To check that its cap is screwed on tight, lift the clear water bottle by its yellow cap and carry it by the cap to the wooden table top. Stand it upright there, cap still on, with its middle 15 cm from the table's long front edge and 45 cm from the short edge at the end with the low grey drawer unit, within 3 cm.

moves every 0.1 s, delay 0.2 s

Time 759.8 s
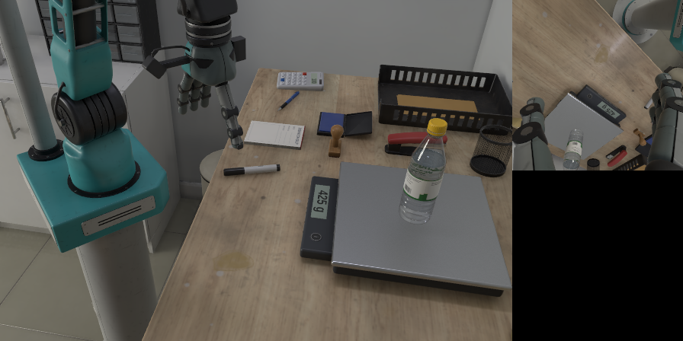C537 R485595405499600501444499583106t500436622i519562623m500562623r481562623

hold
Ri500502499r500502499
Ri500509496r500509496
Ri500512494r500512494
Ri500519488r500519488
Ri500515490r500515490
Ri500511492r500511492
Ri500506495r500506495
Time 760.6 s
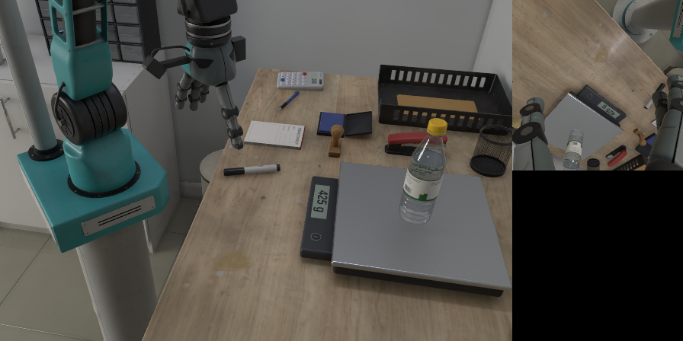C537 R485595405499600501444499583106t500436622i519577615m500562623r481577615

hold
hold
R505501500499501499500t500504500m500496500
R512502499498503498500t500507500m500493500
R523504499497507496500t500510500m500490500
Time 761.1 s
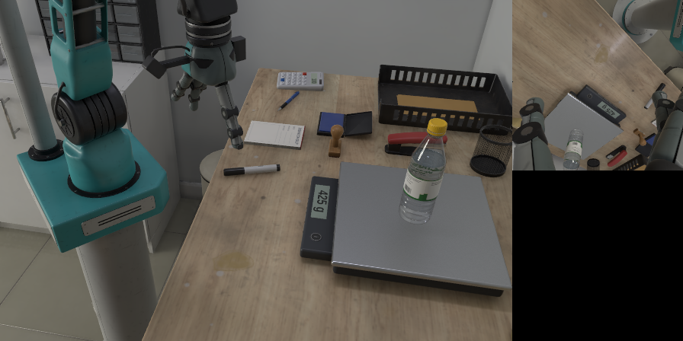C537 R485595405500600500445500583106t500437622i519584610m500561623r481584610

R535505500496510493500t500511499m500490499
R543506502495512491500t500509499m500490499
R548506505495513490500t500508500m500490500
R551504508496514488500t500506500m500489500
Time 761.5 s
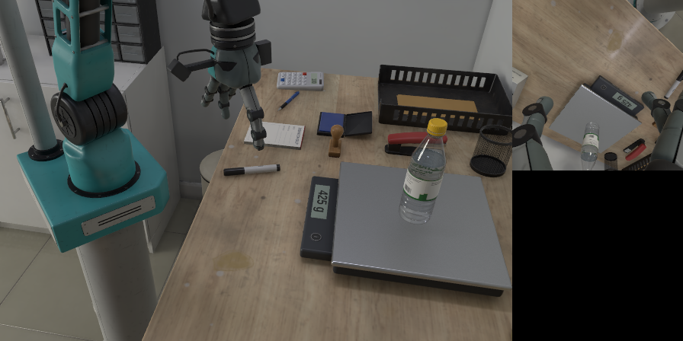C537 R499597405508599494457509590085t500449622i519584610m500548623r481584610

R551503511498514487500t500506500m500494500
R551501515499514486500t500507500m500495500
R548501518500513487500t500508500m500497500
R548500521501512486500t500501500m500492500
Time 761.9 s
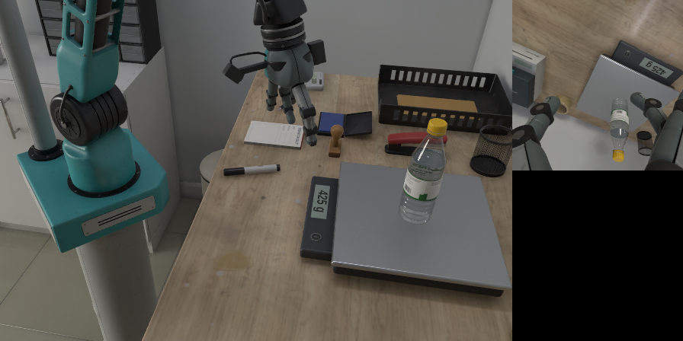C537 R522599409524596486479519596070t500455622i519584610m500540623r481584610

R547500523503512486500t500513499i500499500m500473495r500499500
R546499525504512485500t500499500i500502498m500499500r500502498
R546500527505511485500t500502500m500507501
R546502528506510486500t500501500i500503497m500512502r500503497
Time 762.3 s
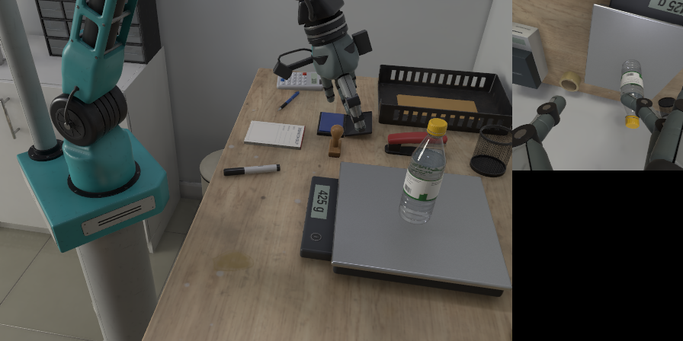C537 R543599419540590483502518598046t500462622i519582612m500523621r481582612

R545505528507509487500t500501499i500503497m500507500r500503497
R540506526507508488500i500503497r500503497
R532506522506506490500
R524506516505504493500
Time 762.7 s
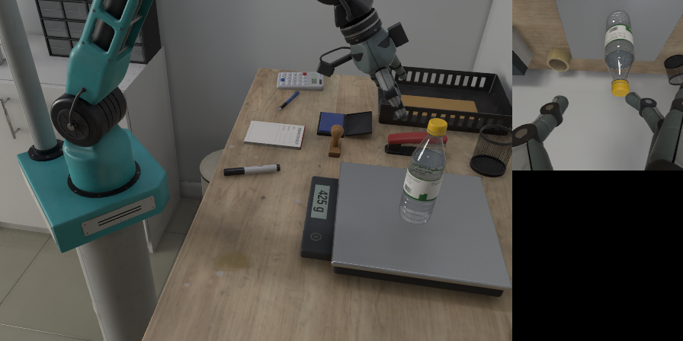C537 R563600430554583484519507598060t500462622i519583612m500536623r481583612

R517505511503503495500
R509503506
R503502502501500499500
hold
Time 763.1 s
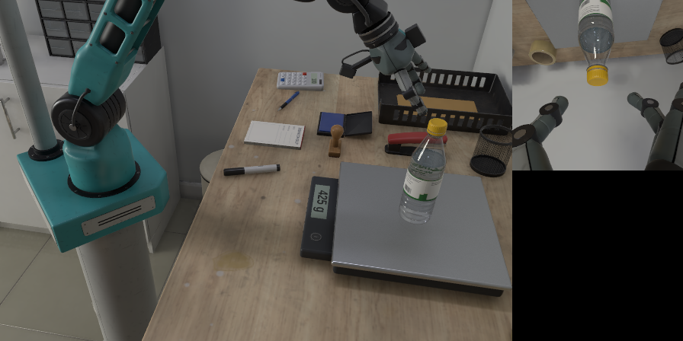C537 R571602436559579485524501597060t500462621i519583612m500537623r481583612

hold
R504505499t500502500m500498500
R508510497t500505500m500495500
R512516496
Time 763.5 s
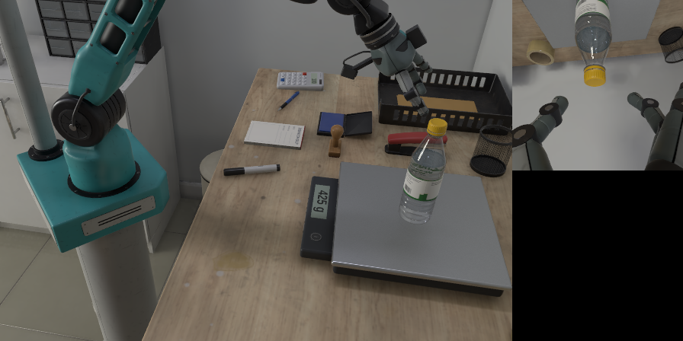C537 R572603436560579486524500597060t500462621i519583612m500537623r481583612

R514517496t500501500m500499500
R513517497500501500500t500509499i500503498m500486498r500503498
R510513497t500501500i500504497m500499500r500504497
R508510498t500505500i500503497m500493499r500503497
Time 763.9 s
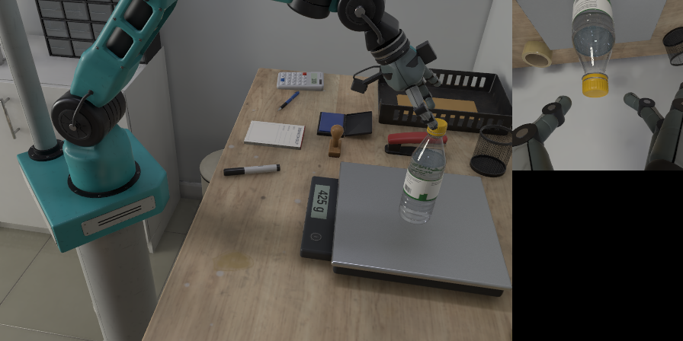C537 R577610434559579485524500597050t500466621i519583611m500531623r481583611

R505507498t500499501m500504501
R502503499i500502498r500502498
hold
hold
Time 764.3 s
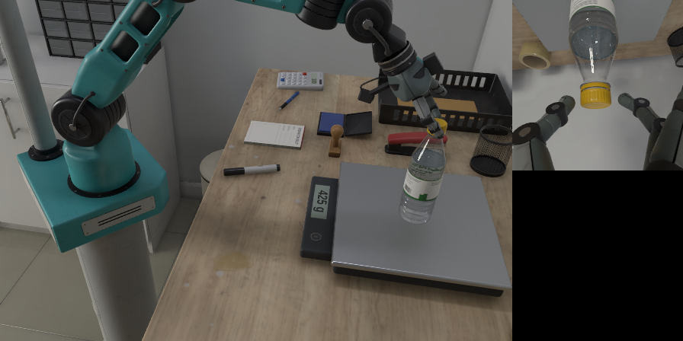C537 R579614433560579485524500597046t500468622i519583611m500529623r481583611

Rt500504500i500502498m500496500r500502498
Rt500505500m500495500
Rt500505500m500495500
Rt500505500m500495500
Rt500505500m500495500
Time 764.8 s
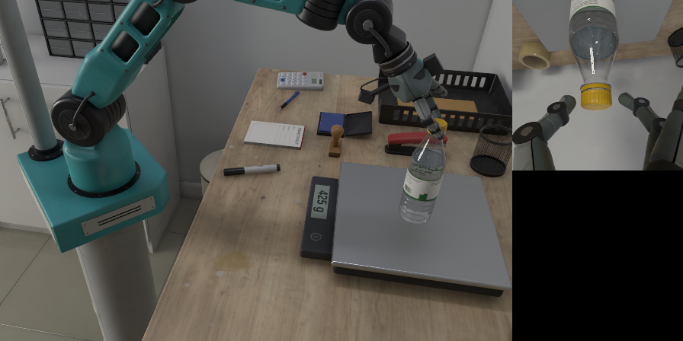C537 R579614433560579485524500597041t500471622i519583611m500527623r481583611

Rt500505500m500495500
Rt500506500m500495500
Rt500506500m500495500
Rt500503500m500495500
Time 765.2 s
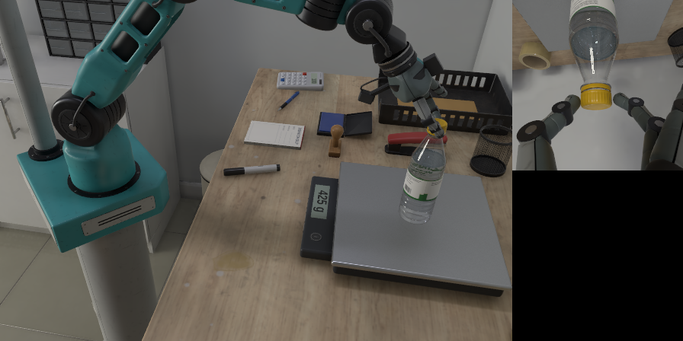C537 R579614433560579485524500597030t500476622i519583611m500521623r481583611

Rt500507498m500490497
Rt500520492i500500499m500470486r500500499
Rt500532483i500498502m500457470r500498502
R501498500t500534480i500496503m500455465r500496503
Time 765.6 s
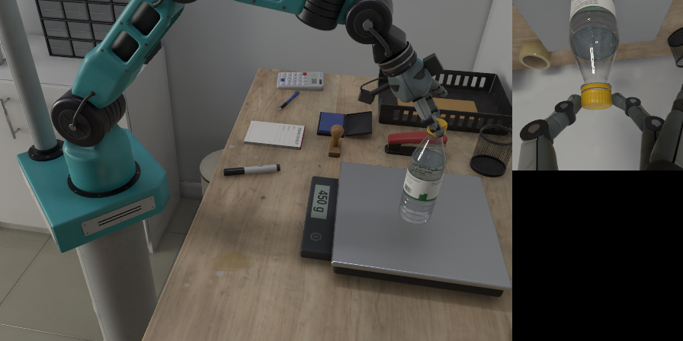C537 R579614433560579485524500597026t500478622i519583611m500519623r481583611

R500493500t500535480i500496503m500455465r500495503
R500486500t500534481i500496503r500496503
R500481500t500533481i500495504m500454465r500494504
R500481501r500494504
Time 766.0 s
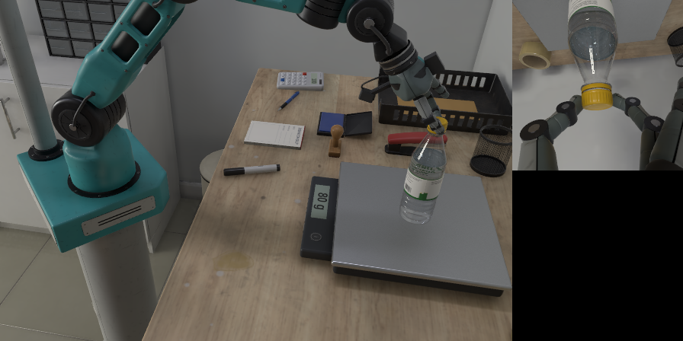C537 R579611433559579485524500597024t500480621i519578615m500518623r481577616

R499484501i500498502r500496502
R499490500r500497502
Rr500497501
Ri500499500r500497502
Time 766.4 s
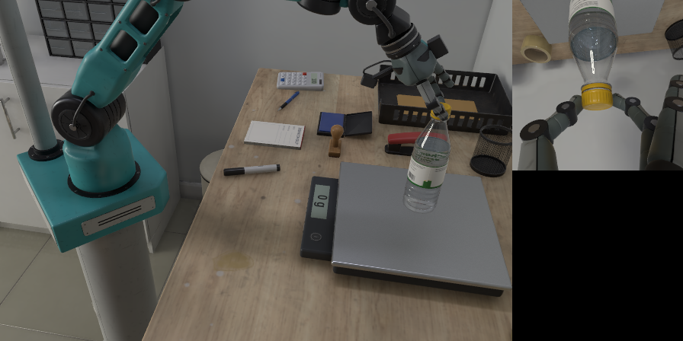C537 R579605433560579485524500597024t500480621i519574618m500518623r481572619

R500498500
Ri500497502r500498501
R497498498i500496502r500499500
R493498495500501500500
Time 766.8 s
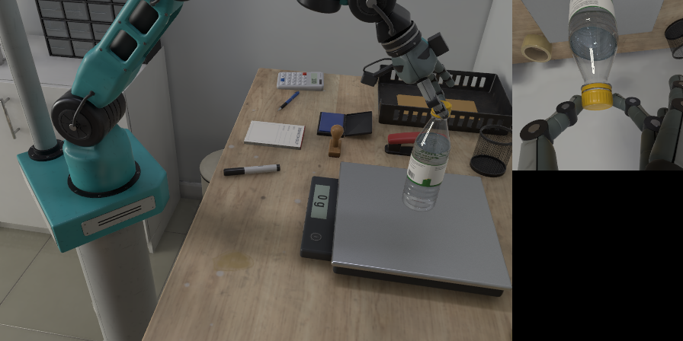C537 R580605433560579485524500597024t500480621i519573618m500518623r481569621

R488497491500503500500i500498501r500499500
R483497488500504500500i500498501r500498501
R478496484499505500500
R473496480499506500500
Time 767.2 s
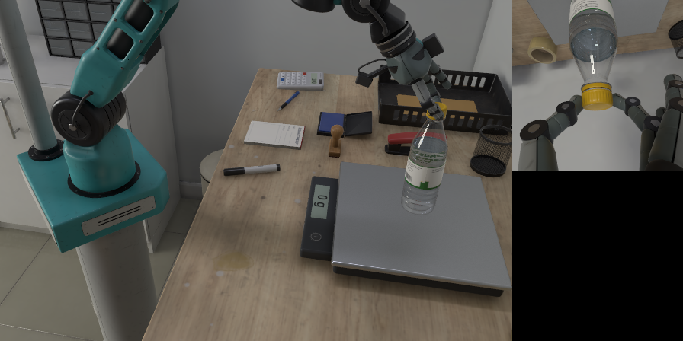C537 R575604430559579483528500596024t500480621i519569620m500518623r481568621

R468497475500507500500
R462498471500509500500
R459499470500510500500
R459499469500510500500
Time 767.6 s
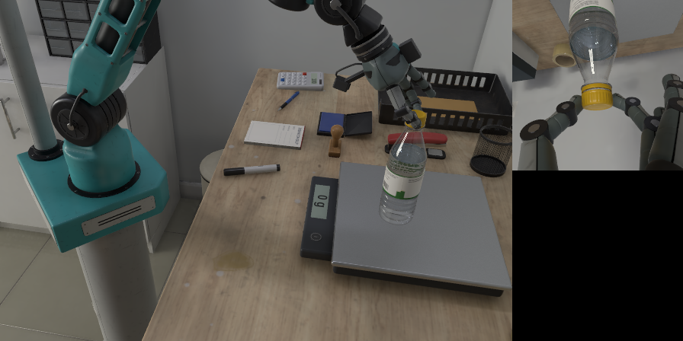C537 R561603419557579477538500593024t500480621i519568621m500518623r481566622

R459499469500509501500
R459500469500509501500
R459499469500510500500
R459499469500510500500
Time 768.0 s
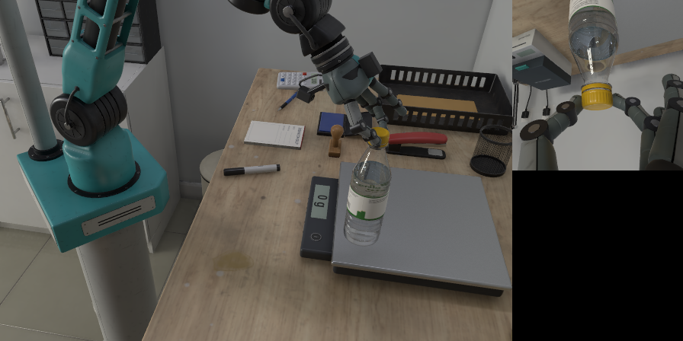C537 R543603406553579469551500586024t500480621i519568621m500518623r481566622

R459499469500510500500
R460499469500510501500
R460501470500509501500
R459505470500509500500
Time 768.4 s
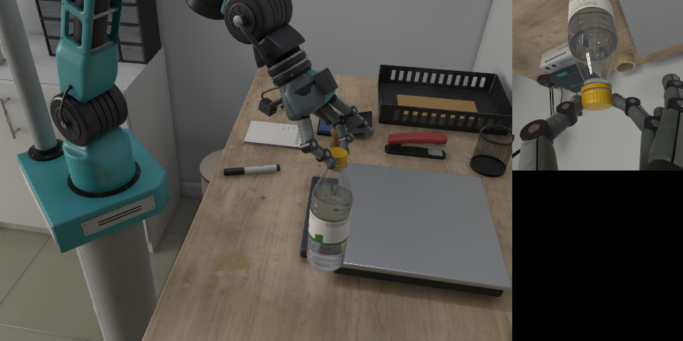C537 R525603392548579461563500578024t500480621i519568621m500518623r481566622

R459510469500510500500
R460515469499510500500
R461520470499509501500
R466522475500508501500
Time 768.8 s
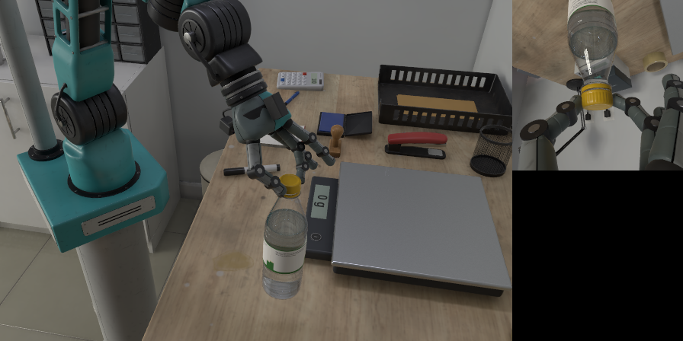C537 R507608379542579455573500568024t500480621i519568621m500518623r481566622

R471523478500507500500
R476522482500506500500
R481521486500505500500
R487519490500503500500
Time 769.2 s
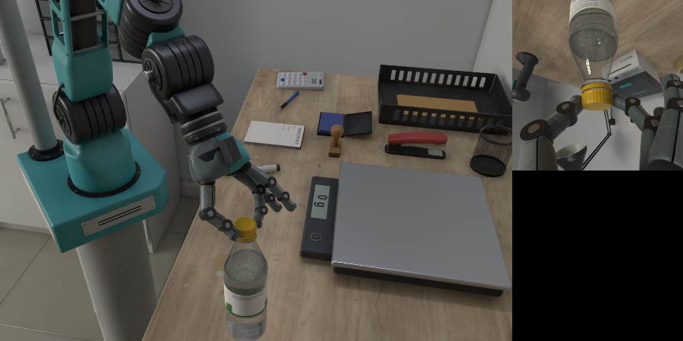C537 R494618369537579451580500560024t500480621i519568621m500518623r481566622

R492515494500502500500
R496512497
R499508500
R500504500
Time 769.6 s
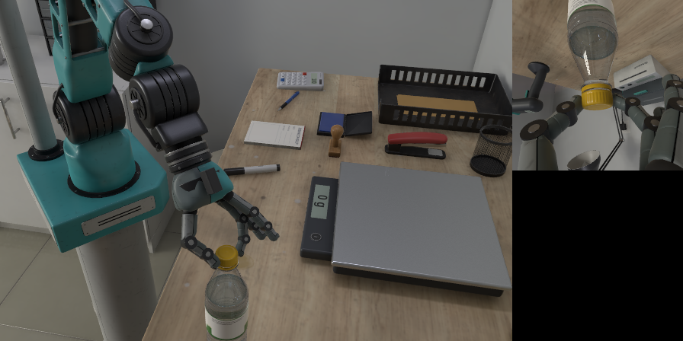C537 R490626366535579450582500557024t500480621i519568621m500518623r481566622

R500503501
hold
hold
hold
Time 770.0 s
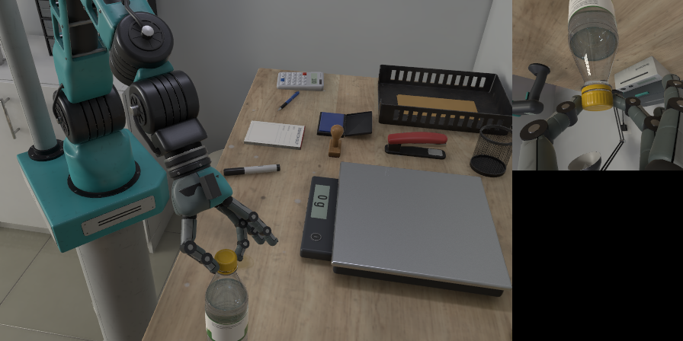C537 R490626366535579449582500557024t500480621i519568621m500518623r481566622

R500503500t500518493m500472487
Rt500500499m500499500
Rt500499500m500500501
Rm500501500
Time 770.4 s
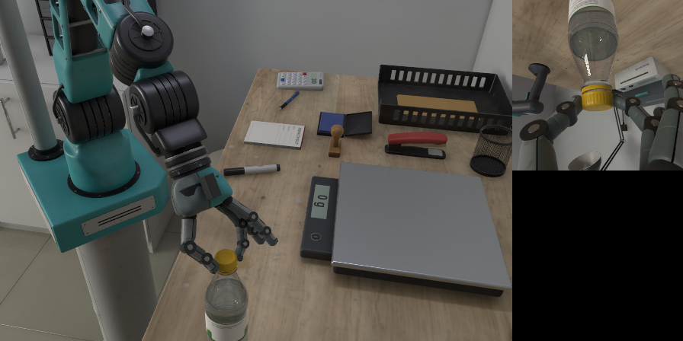C537 R489626366535579449582500557025t500479621i519568621m500519623r481566622

Rt500501500
Rt500499500m500500499
Rt500496500i500501499m500504499r500501499
Rt500490501i500509494m500510500r500510494
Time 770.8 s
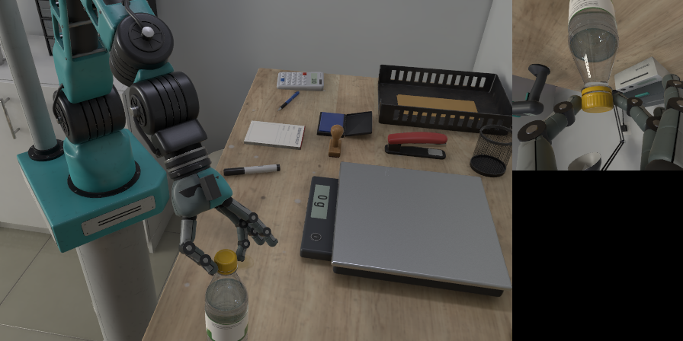C537 R489627366535579450582500557029t500477621i519568621m500521623r481566622

Rt500489500i500511493m500509500r500512493
Rt500490500i500513491m500505500r500511493
Rt500495500i500511492r500510493
Rt500501500i500508494r500508494
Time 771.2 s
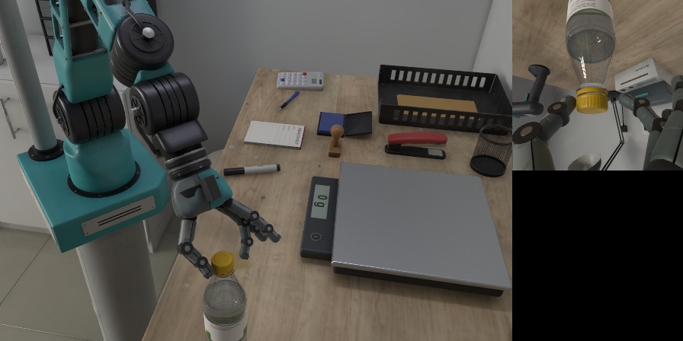C537 R490627366535579450582500557047t500468621i519578615m500529623r481577616

R499498501t500498500m500504500r500506495
R498493503t500495500m500508500r500504497
R496487507t500491500i500501499m500511500
R493481510t500489500m500512500
